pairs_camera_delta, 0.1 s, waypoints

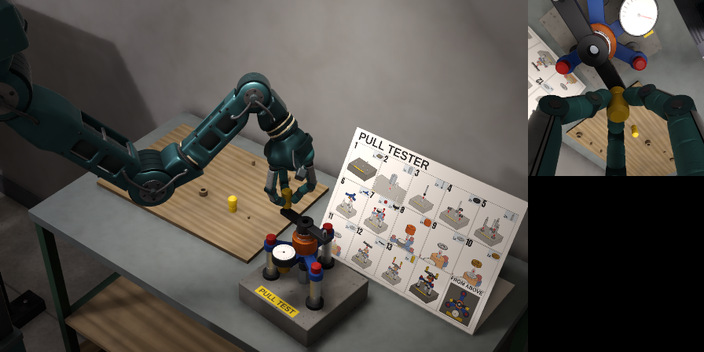R 49 40 1612, 0 80 60, -96 -18 24, 14, tips 0 -14 151, 15 8 152, -13 8 151. Base. Camera 1271, -1 -79 -61

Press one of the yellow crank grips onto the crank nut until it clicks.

position x=+0 y=+8 z=+6 rotation rx=+0.5 ry=+0.0 rz=-0.8 grip=+14 thumb thumb_x=+1 thumb_y=+29 thumb_z=-20 index index_x=-37 index_y=-22 index_z=-33 middle middle_x=+36 middle_y=-20 middle_z=-32 | base forward=-1 left=+0 turn_left=+0.0
